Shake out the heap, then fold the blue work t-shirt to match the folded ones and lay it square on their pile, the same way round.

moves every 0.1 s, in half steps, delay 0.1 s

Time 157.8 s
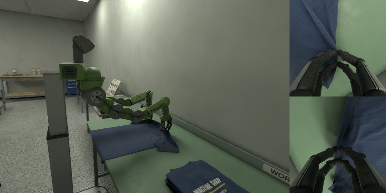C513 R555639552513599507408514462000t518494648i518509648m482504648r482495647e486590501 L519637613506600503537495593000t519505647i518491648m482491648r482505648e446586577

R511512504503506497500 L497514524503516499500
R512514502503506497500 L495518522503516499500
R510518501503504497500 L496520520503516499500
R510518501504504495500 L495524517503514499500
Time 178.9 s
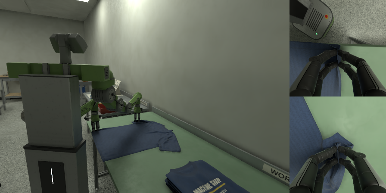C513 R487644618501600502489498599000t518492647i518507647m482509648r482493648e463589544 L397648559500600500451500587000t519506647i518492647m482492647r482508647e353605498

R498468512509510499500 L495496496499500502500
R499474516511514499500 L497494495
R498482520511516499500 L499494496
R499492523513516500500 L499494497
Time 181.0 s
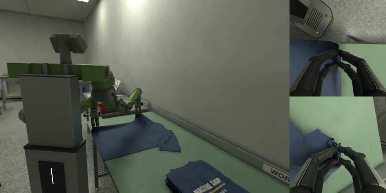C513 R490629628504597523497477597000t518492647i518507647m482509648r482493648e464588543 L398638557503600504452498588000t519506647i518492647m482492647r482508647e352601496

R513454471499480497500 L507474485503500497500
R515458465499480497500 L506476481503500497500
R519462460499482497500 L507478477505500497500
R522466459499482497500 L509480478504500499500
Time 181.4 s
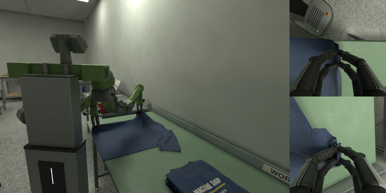C513 R494620622503597523482477596000t518492647i518507647m482509648r482493648e466589541 L400633553505600508452496587000t519506647i518492647m482492647r482508647e351600494

R522470457499482497500t500535475 L510484476504500499500
R523474453499482497500 L510486476505500497500
R524478451499482497500 L512488475
R524482451499482497500 L512490475504500499500
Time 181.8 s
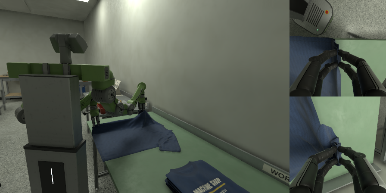C513 R499614612501597524469478592000t518492647i518507647m482509648r482493648e469590536 L403630548506599511452493587000t519506647i518492647m482492647r482508647e350600491

R524484451499482497500 L510490474504500499500
R526486450499482497500 L510492474504500499500
R526490450499482497500 L511494472504500499500
R525494449499482497500 L511496472504500499500
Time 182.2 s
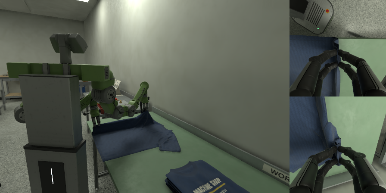C513 R505612602500597524456479587000t518492647i518507647m482509648r482493648e472591530 L405628543506599514451490587000t519506647i518492647m482492647r482508647e349600489

R525498449499484497500 L513498473
R525500449499484497500 L512500475502500501500
R524506451499482497500 L512502475
R524510451499482497500 L510504474
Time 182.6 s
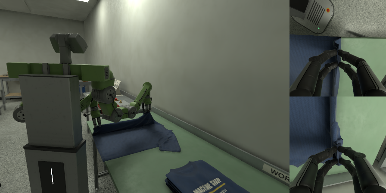C513 R511612591499597523445480581000t519492647i518507647m482509648r482493648e474592523 L409629538505599516451488587000t519506647i518492647m482492647r482508647e348601488

R524512451501484498500 L510506474500500500500
R523514453501484498500 L512506475
R523518453499482497500 L512508475499500502500
R523520453499480496500 L510510476
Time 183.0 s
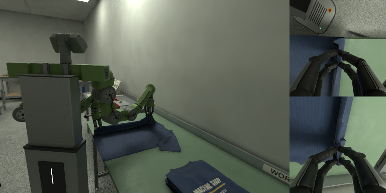C513 R517616581497597523435481573000t519492647i518507647m482509648r482493648e475594516 L411630532505599516451488587000t519506647i518492647m482492647r482508647e349602487

R522524457501480496500 L509514478501500503500
R519528460501480498500 L509514478
R518534462499482497500 L509518480
R518538464499482497500 L509520480500500500500
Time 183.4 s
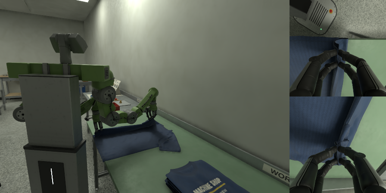C513 R522623572496597523424482563000t519492647i518507647m482508648r482493648e476598510 L414634528503599517452487586000t519506647i518492647m482492647r482508647e349604487

R515540467501482498500 L508520482499500502500
R514538469501482498500 L507518485
R509524480 L503512490
hold
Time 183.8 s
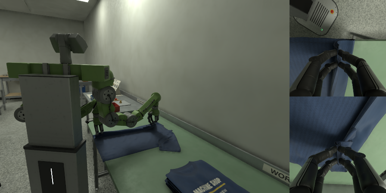C513 R525630566494597522417483553000t519492647i518507647m482508648r482493648e476602506 L416638525502599517452486587000t519506647i518492647m482492647r482508647e349606486

hold
hold
hold
hold
hold
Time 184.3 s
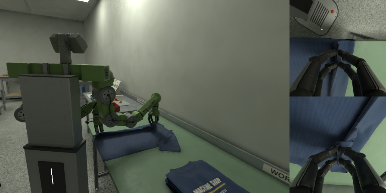C513 R525630566494597522417483554000t519492647i518507647m482508648r482493648e476602506 L416638525502599516452487587000t519506647i518492647m482492647r482508647e349606486

hold
R502510494503494499500 L498506499501500503500
R505524491503488499500 L498514499
R507528490503488499500 L498516499501500503500e500502500
R507526490504488501500 L496516501501500503500e498496499
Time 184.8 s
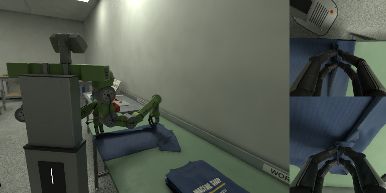C513 R526635565493597523414483548000t519492647i518507647m482508648r482493648e476604505 L416640525501599517452485586000t519506647i518492647m482492647r482508647e349607486

R506528489504486501500 L496516501501500503500
R506528489504486499500 L496514501501500503500
R507528490504488499500 L497514501501498503500
R507526490504490501500 L497514501501498503500
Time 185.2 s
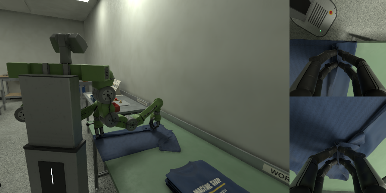C513 R528641563490596525410481539000t519492647i518507647m482508648r482493648e477607503 L415644526498598518452484586000t519506647i518492647m482492647r482508647e349607486

R502514492502494501500 L498508499499500502500
hold
hold
hold
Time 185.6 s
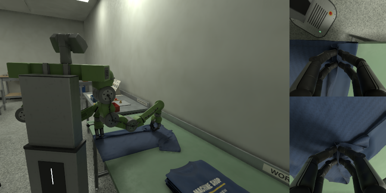C513 R529643563489596525409480537000t519492647i518507647m482508648r482493648e477607502 L415645526497598517452484586000t519506647i518492647m482492647r482508648e350607486

R498498499 L498500499
R501498498t499531479i500456465m500453463r500545464 L499500497t499469478i500544466m500543466r500455464
R501498496t499513491i500477484m500475483r500524484 L499500496t500487490i500523485m500522485r500476484
R504498495t500490499i500507498m500505497r500493497 L501498492t500511498i500494498m500493498r500506497
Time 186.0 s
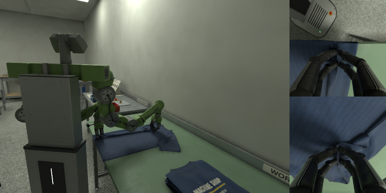C513 R529643562489596525409480537000t519492646i518507647m482509648r482493648e477607502 L415645526497598517452484586000t519507647i518492646m482492647r482508647e350608486

R504496495t500482500i500519500m500517499r500482499 L502498492t499519500i500482500m500482500r500518499
R504496495t500481502i500523501m500520500r500479500 L502498492t499520501i500478501m500479501r500521500
R503496497t500489501i500516501r500484501 L502498492t500512501i500484502m500485501r500515501
R503496497t500497500i500506500m500506500r500495500 L501498492t500503501i500495501m500495501r500505501
